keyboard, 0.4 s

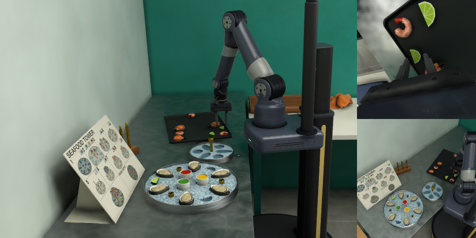R 187 711 2021, 0 100 0, -100 0 10, 38. Base. Camera 761, -2 32 95, 100 7 0

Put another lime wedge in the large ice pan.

> a1 s1
